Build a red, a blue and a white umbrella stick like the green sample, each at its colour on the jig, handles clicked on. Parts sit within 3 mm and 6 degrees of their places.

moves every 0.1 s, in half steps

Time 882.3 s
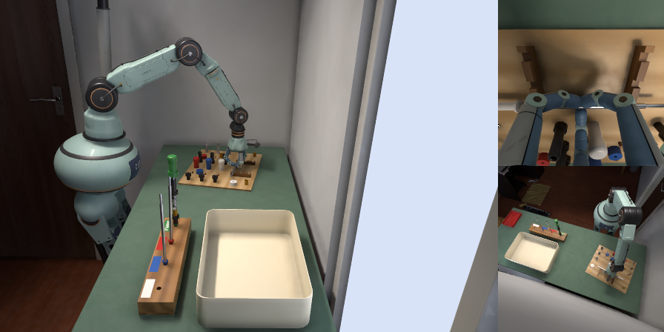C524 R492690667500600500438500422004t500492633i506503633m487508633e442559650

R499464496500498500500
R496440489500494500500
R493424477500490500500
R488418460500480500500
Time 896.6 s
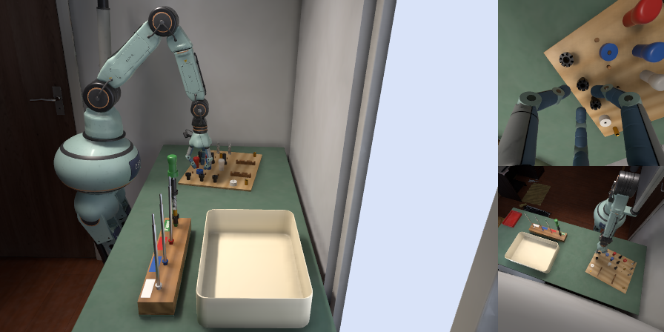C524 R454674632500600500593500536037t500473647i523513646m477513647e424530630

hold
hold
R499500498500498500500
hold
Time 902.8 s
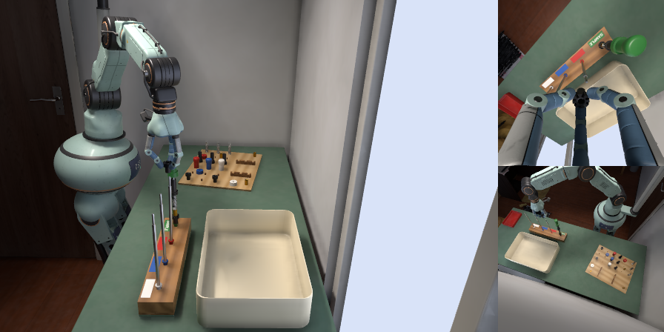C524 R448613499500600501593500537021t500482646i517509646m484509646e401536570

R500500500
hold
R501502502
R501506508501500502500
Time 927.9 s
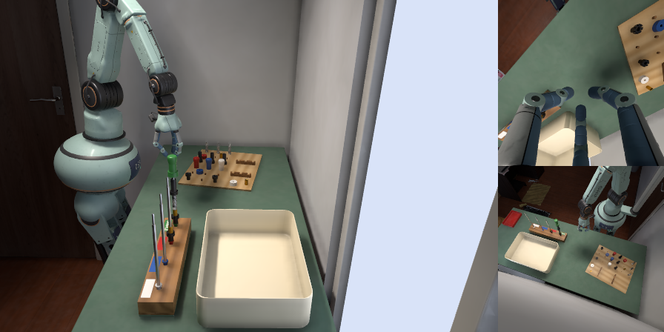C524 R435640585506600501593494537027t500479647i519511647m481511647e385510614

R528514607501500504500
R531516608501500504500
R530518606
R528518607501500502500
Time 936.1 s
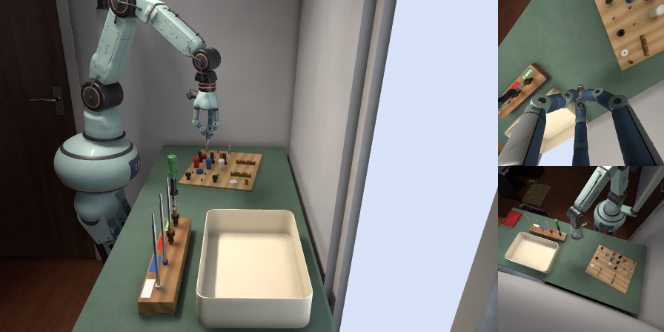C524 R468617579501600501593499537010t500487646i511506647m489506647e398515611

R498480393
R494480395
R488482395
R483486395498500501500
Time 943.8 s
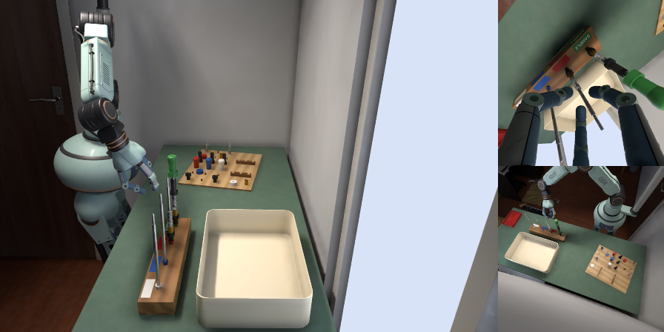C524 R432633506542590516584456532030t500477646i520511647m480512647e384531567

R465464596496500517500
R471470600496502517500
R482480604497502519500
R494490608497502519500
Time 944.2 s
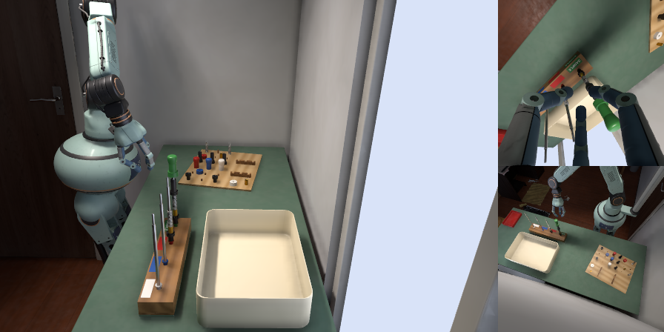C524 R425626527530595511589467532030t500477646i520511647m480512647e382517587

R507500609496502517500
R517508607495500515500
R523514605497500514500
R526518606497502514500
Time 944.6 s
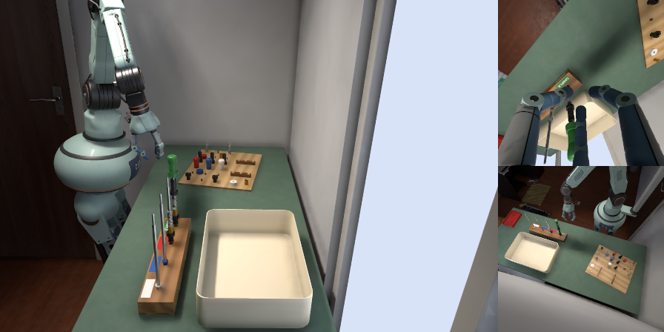C524 R427627548521598508592478532030t500477646i520511647m480512647e381511603

R527518605497502514500
R527518604496502512500
R526518602496502510500
R527520604497502510500
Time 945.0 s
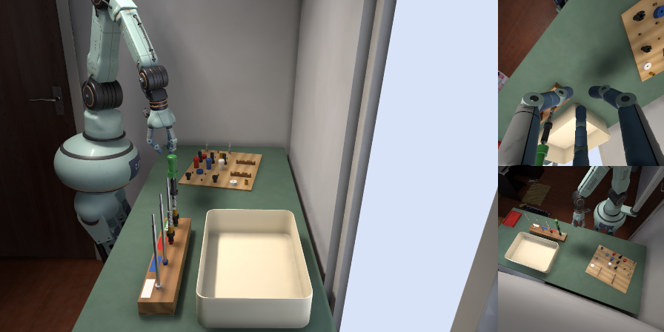C524 R433632574510600503595490531030t500477646i520511647m480512647e381509614

R526522602499502509500
R526522602499502509500
R524524602499504507500
R524528602500504504500
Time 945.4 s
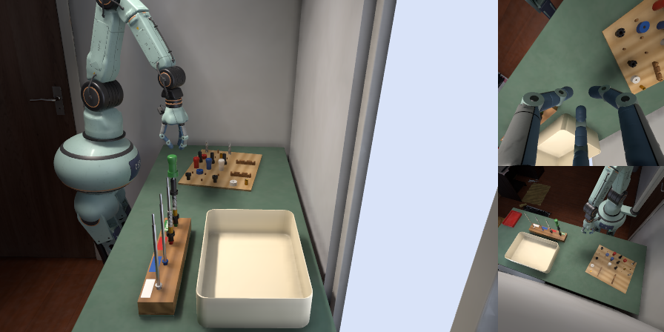C524 R438637596503600500596498529030t500477646i520511647m480512647e384509619

R524530602501502504500
R521532599503502501500
R521534599502504499500
R519536600
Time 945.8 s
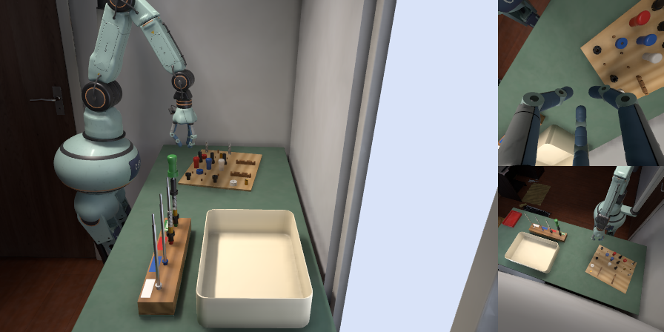C524 R442644619501600499596499527030t500477646i520511647m480512647e392511624

R519536600503502501500
R517536601
R514538600504502499500
R511540601
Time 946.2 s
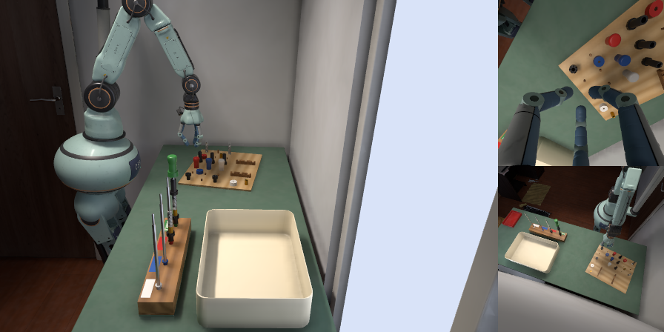C524 R446652641500600499597500526030t500477646i520511647m480512647e401515633

R508540600502502499500
R506540601
R504540602
R503540598
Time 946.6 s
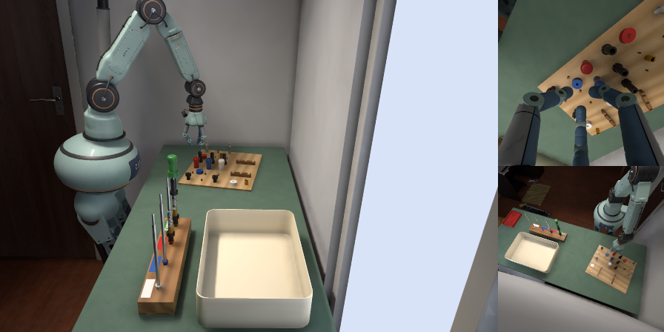C524 R446661664501600499597500525030t500477646i520511647m480512647e409522646

R502538590504502500500
R502534579
R501526562
R500518543
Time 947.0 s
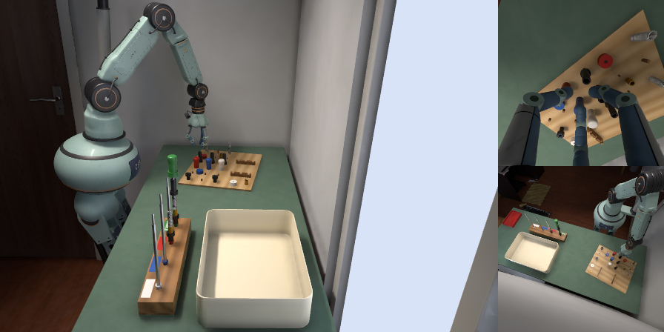C524 R446668680501600500597500524030t500477646i520511647m480512647e414528657

R500510522
hold
R500500500
R500500500500500500500
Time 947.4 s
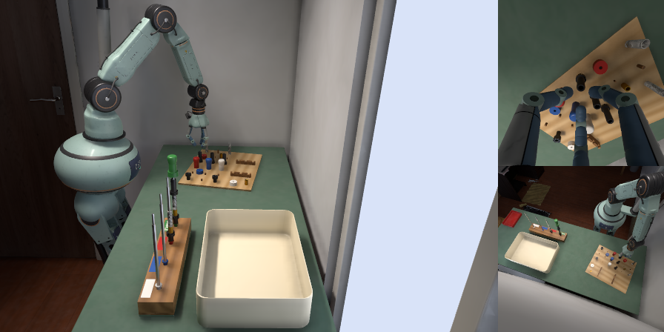C524 R446669684501600500597499524030t500477646i520511647m480512647e414530658

hold
hold
R500512500500504500500
R499526498500508500500
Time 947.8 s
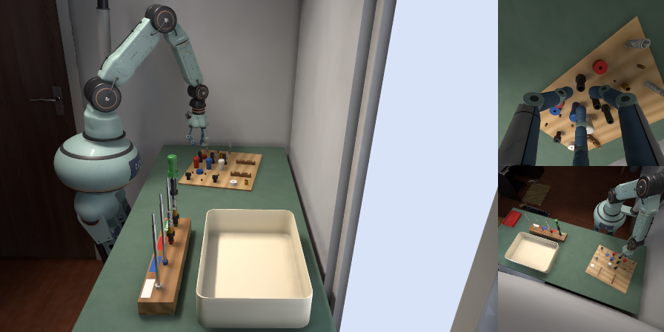C524 R446670684501600500597499523030t500477646i520511647m480512647e415530659

R500536500
R500540500500502500500
R500538500
R500530500
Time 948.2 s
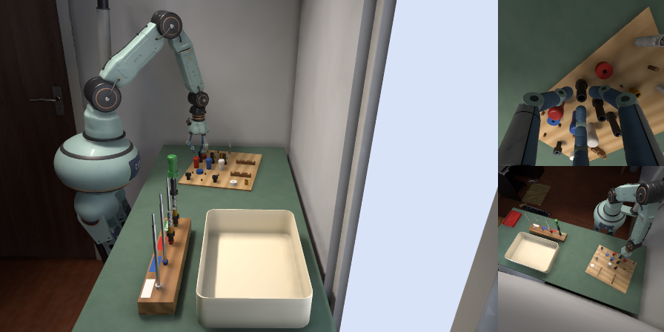C524 R446679684500600500598500520030t500477646i520511647m480512647e420536662

R500516500
hold
hold
Rt500505500i495498500m504498500
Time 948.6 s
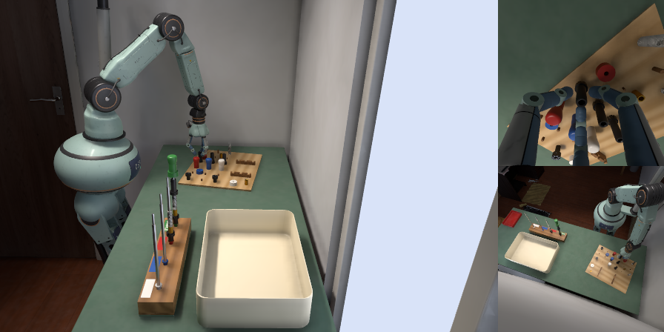C524 R446681684500600500598500520030t500478646i520511647m480512647e421538663

hold
Rt500505500i495498500m504497500
Rt500505500i495497500m504497500
Rt500505500i495497500m504497500
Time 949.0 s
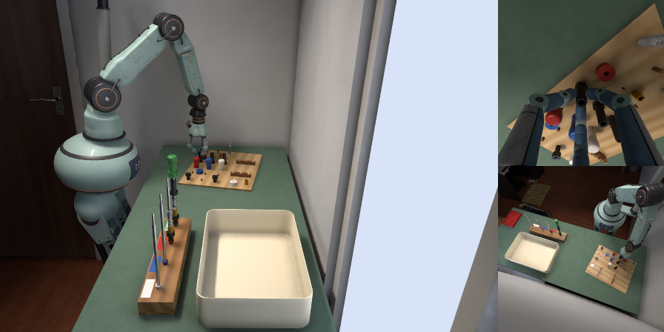C524 R446681684500600500598500520017t500484647i514508647m485509647e421537663

Rt500505500i495497500m505498500
Rt500501499i498499499m501500499
Rt500503498i494496496m505497497
Rt500506496i490494493m509494494
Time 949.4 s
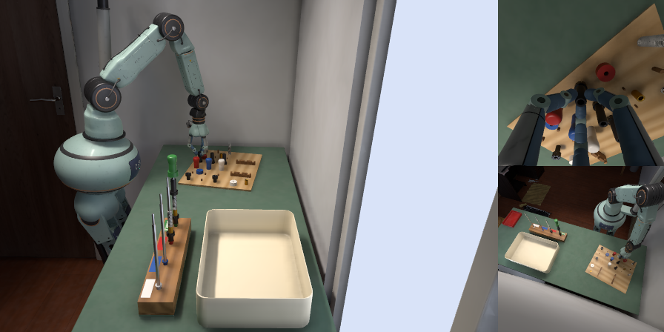C524 R446681684500600500598500520014t500485646i512507647m486508646e421537663

Rt500509496i489493493m511493494
Ri490494494
Ri491494495m511495495
Rm510495495
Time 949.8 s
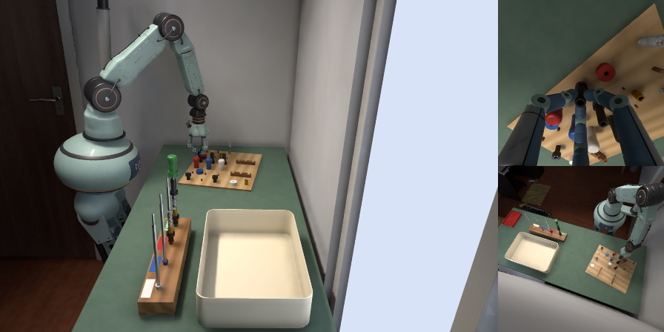C524 R446681684500600500598500520013t500486646i511507646m487507646e421537663

hold
hold
R500484500
R502464499
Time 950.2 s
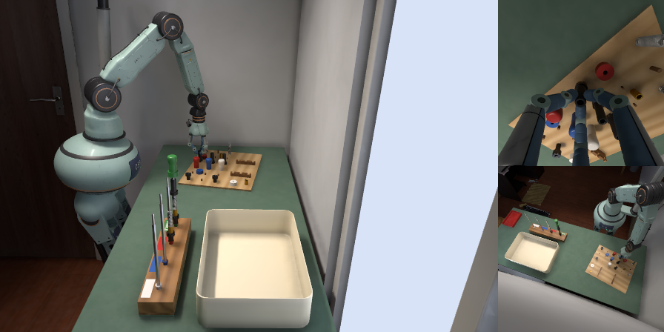C524 R446678684500600500598500520013t500486646i511507646m487507646e420536662

R500442496
R503424490
R506416472
R510416451
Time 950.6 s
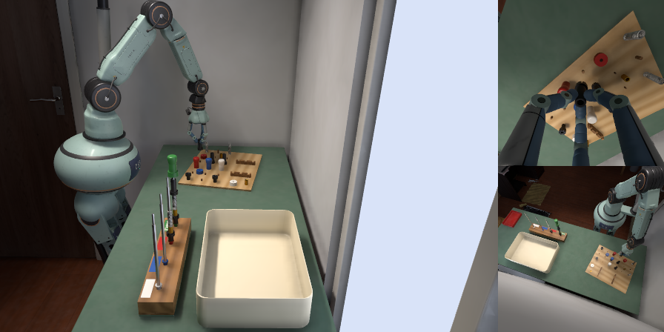C524 R447661679501600500598499520013t500486646i511507646m487507646e411526655

R515428431
R518440417499498503500
R519444413
R519446413498498501500
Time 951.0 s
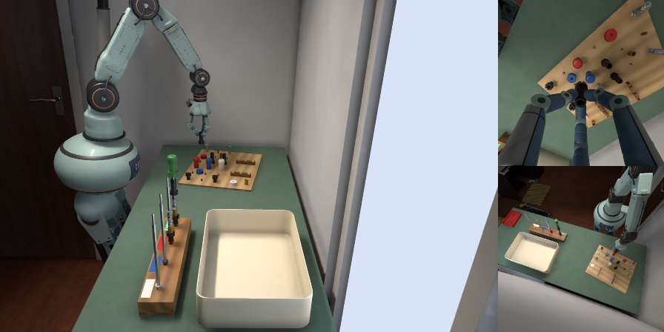C524 R451649664500600501598500521013t500486646i511507646m487507646e403517641

R517448409
R518450406498498501500
R518454406498496501500
R520456406
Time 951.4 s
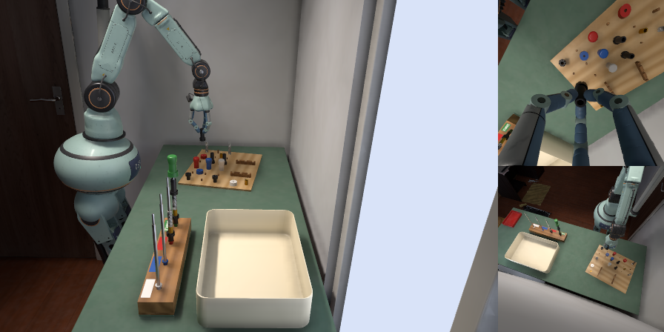C524 R455637641500600501597500524013t500486646i511507646m487507646e396512631

R519460404496498501500i491493495m509493495
R519464402496496501500
R519468402
R519468397497496499500
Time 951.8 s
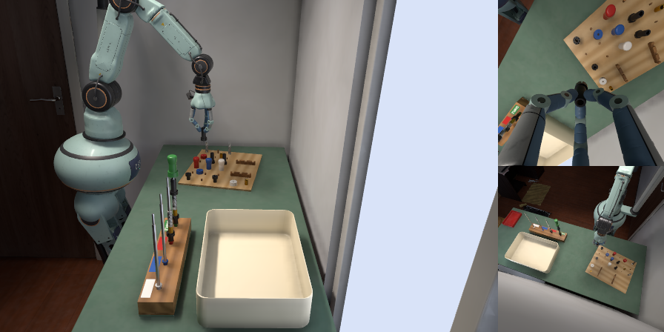C524 R459629622499600501597500525013t500486646i511507646m486507646e392511625

R519472397497496499500
R517474398498496501500
R515476397498496501500
R513478398
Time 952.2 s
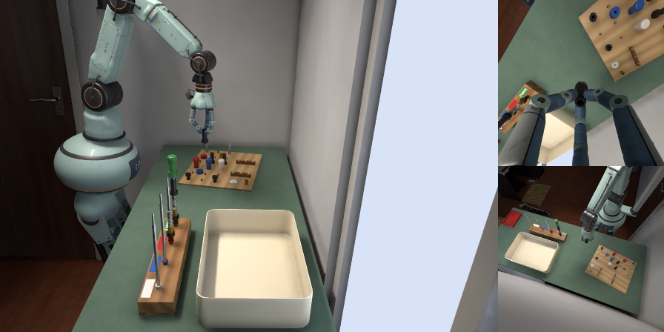C524 R463622597500600501596500529013t500486646i511507646m486507646e393512619

R512478396498498501500
R512478396498496501500
R509480395498496501500
R505482395498496501500
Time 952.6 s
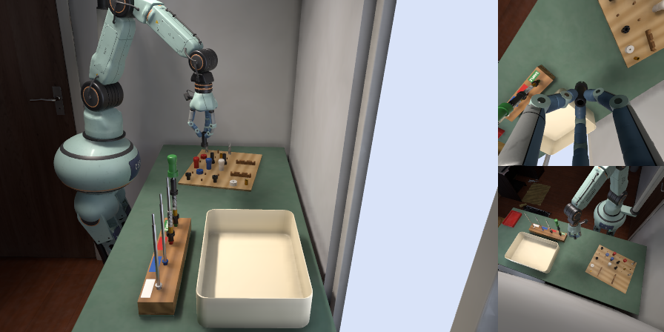C524 R465618574499600501595500531013t500486646i511507646m486507646e397514611

R503484395497496499500
R501484396497496499500t500509495i492493495m510495495
R497484396
R493486397498498501500
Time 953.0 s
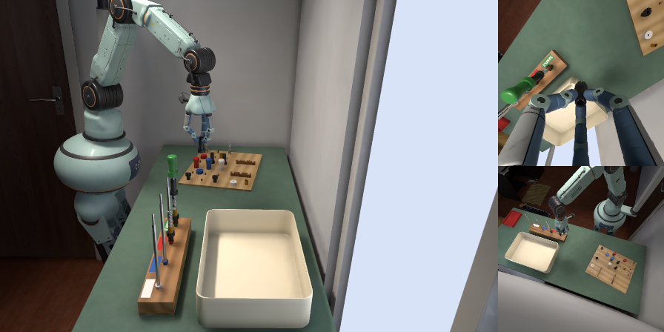C524 R465614550500600501594500534013t500486646i512507646m487507646e401518601

R486486396498498501500
R480488398498498501500
R475490400498498501500
R470492400
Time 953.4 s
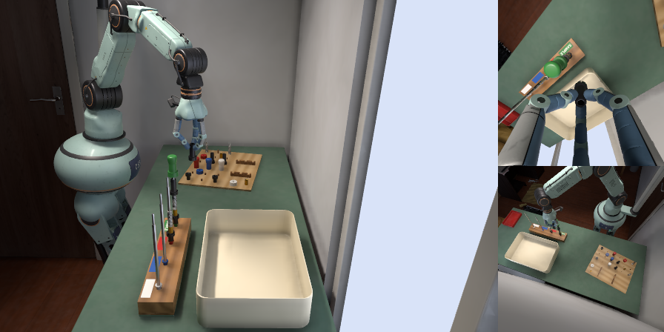C524 R461611530500600500594500535013t500486646i512507646m487508646e403524589

R465492402m509493495
R459492404500498500500
R460494411
R465496424
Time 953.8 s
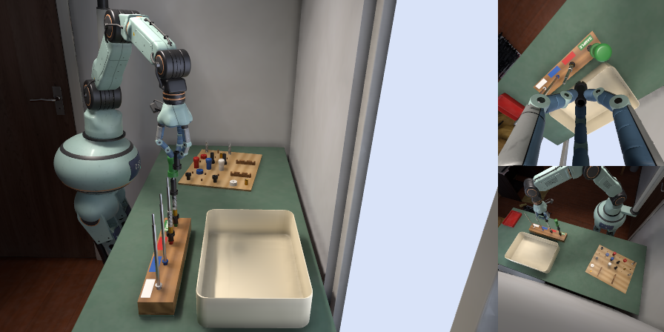C524 R452610507500600501593500536013t500486646i512507646m487507646e402531577

R473496444
R482498462
R492498480
R498500494
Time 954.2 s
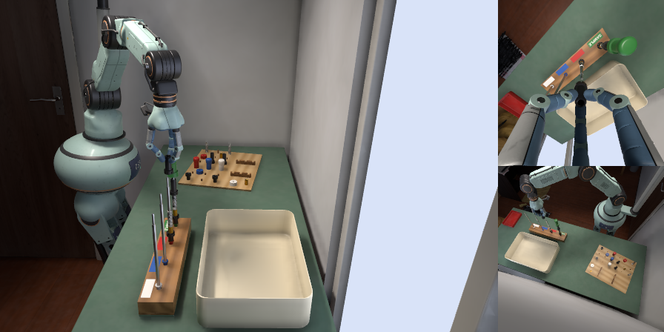C524 R449609500500600501593500536013t500486646i512507646m487507646e401535571

hold
hold
R498504505498500501500
R495510509
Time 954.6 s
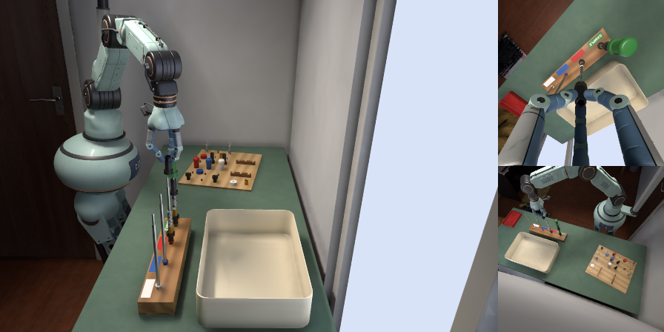C524 R448610500499600500593501536013t500486646i512507646m487507646e401535572

R494512511
R493510509
R496514506
R497520503
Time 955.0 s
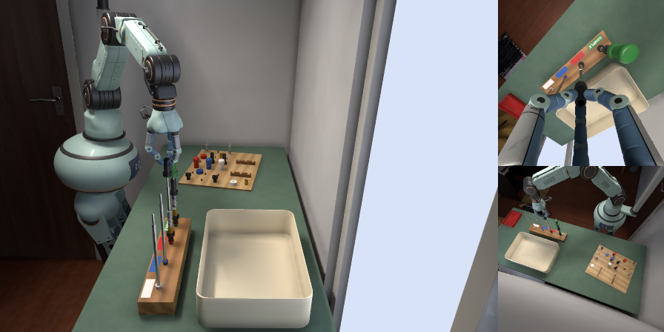C524 R447613502499600500593501536013t500486646i512507646m487507646e400533573

R500526500
R499532498
R499536498
R500540500
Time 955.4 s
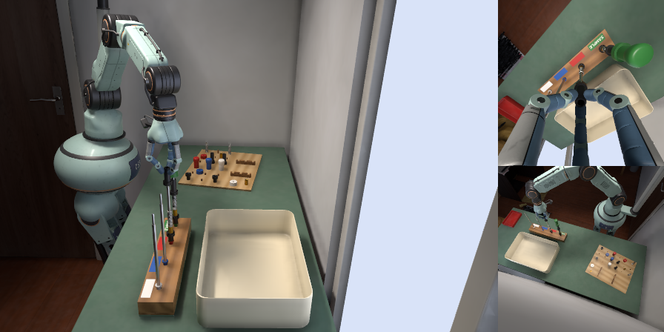C524 R447619502499600500593501536013t500486646i512507646m487507646e401534572

R500548500
R500554500
R500558500
R502560499
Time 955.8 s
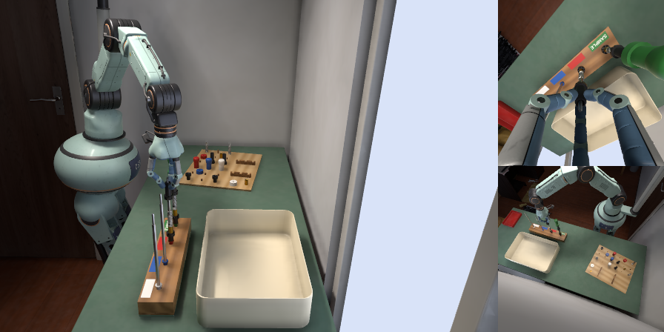C524 R447633502499600500593501536013t500486646i512507646m487507646e403538570

R500554500
R500540500
R500522500
hold
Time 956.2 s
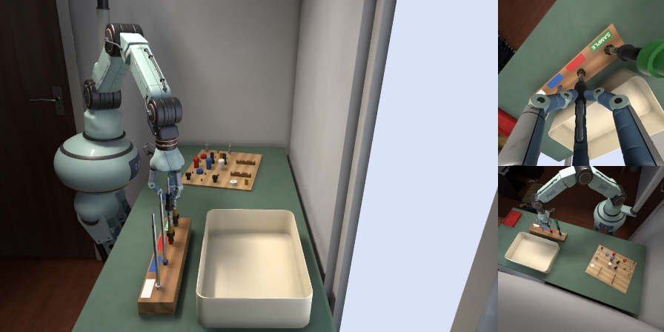C524 R447640502499600500593501536013t500486646i512507646m487507646e404541568

hold
hold
Rt500504498i496496498m504497498
Rt500499500i499500500m501500500
Rt500498500i502501500m498501500
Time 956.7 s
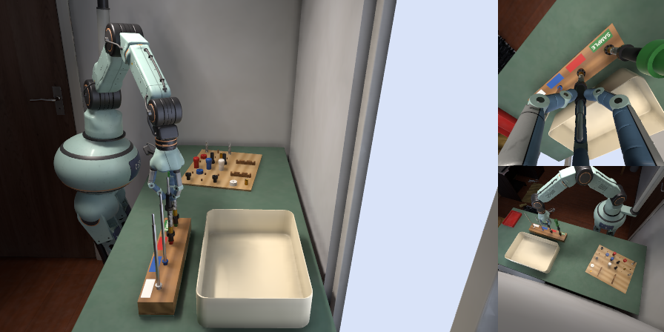C524 R447640502499600500593501536015t500485646i513507647m486507646e404541568

Rt500496500i504502500m496502500
Rt500490500i510506500m491506500
Rt500486500i513508500m488507500
Rm491506500
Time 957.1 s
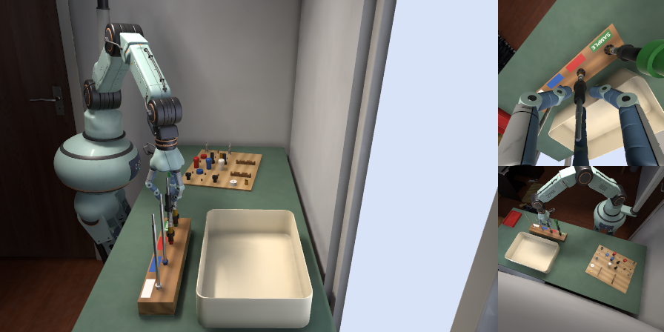C524 R447640502499600500593501536037t500473646i522513647m477513646e404541568

Ri506504500
hold
hold
R500490500
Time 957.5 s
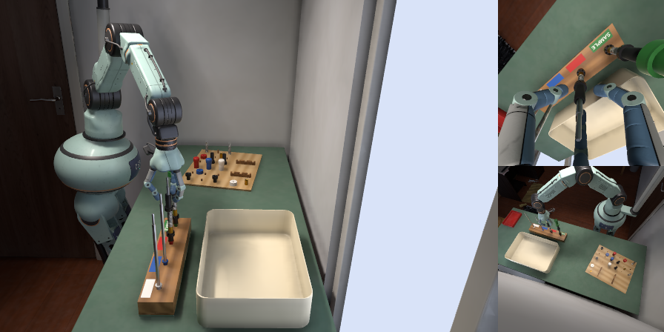C524 R447640502499600500593501536045t500469646i526515647m474515646e404541568

R500474500
R500452500
R500430500
R502414510500502500500
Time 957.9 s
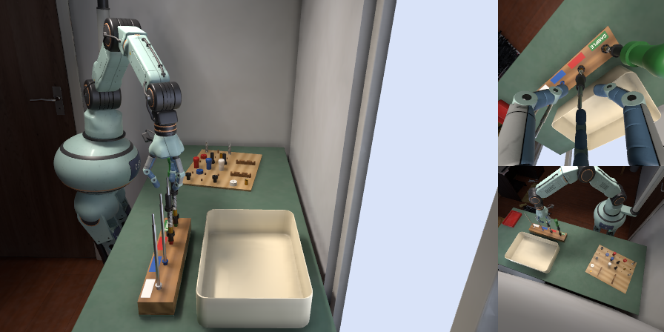C524 R447630502499600499593501536045t500469646i526515647m474515646e402537570

R503408529500506500500
R505414554500512500500
R507430577502516499500
R508450594502516499500
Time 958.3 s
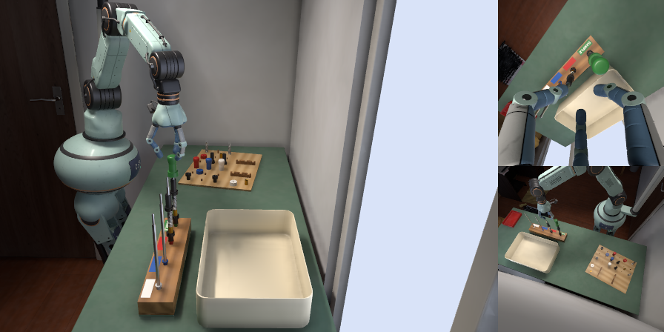C524 R448610516500600499596500527045t500469646i526515647m474515646e399526581

R506474601500514500500
R506492605502512499500
R505506608502510499500
R504512606502510499500
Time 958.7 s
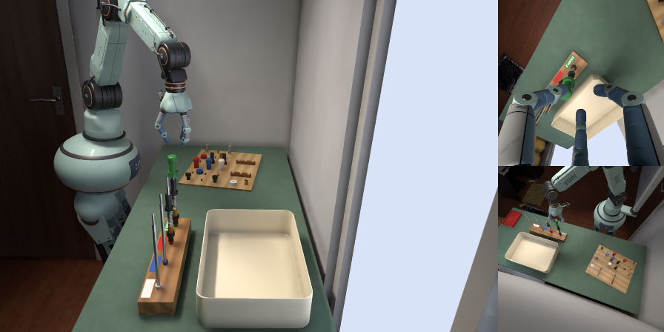C524 R449609539501600499598499518045t500469646i526515647m474515646e393517597

R503514609503510501500
R503514609503510501500
R505516608502510499500
R504514606502508499500
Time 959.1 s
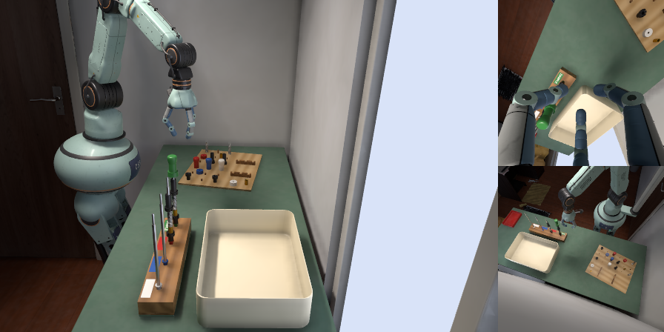C524 R450612563501600499599500510045t500469646i526515647m474515646e388511609

R502514607502508499500
R504516606502510499500
R505518608502510499500
R504520606502510499500
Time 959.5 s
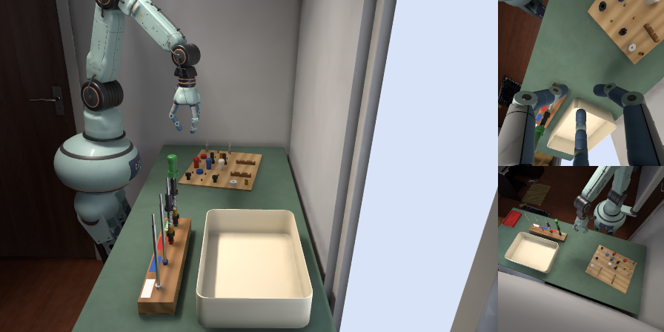C524 R450616587501600499600499503045t500469646i526515647m474515646e383509618

R502524607502510499500
R503528604503510501500
R503532602503512501500
R503538602502512499500
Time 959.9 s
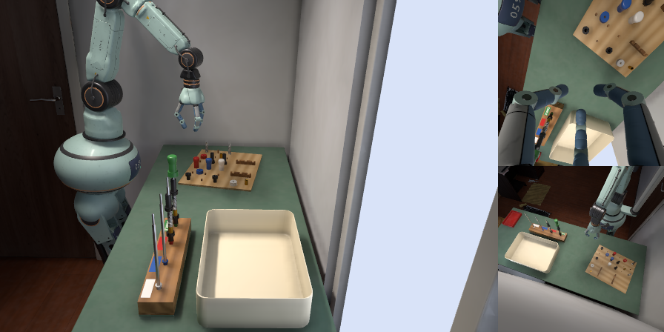C524 R450623610500600499600500494045t500469646i526515647m474515646e382508623

R503542602502512499500
R502544601502512499500
R503548598504512499500
R503550598504510499500
